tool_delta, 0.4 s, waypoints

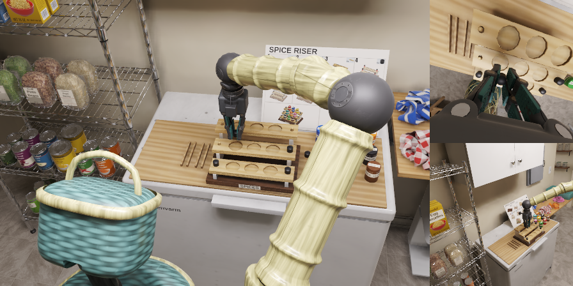R -9 898 1008, 0 100 -1, 98 0 -22, 15. Camera 1077, -6 68 73, 100 8 0

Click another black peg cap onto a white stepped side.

R511440522500501500493
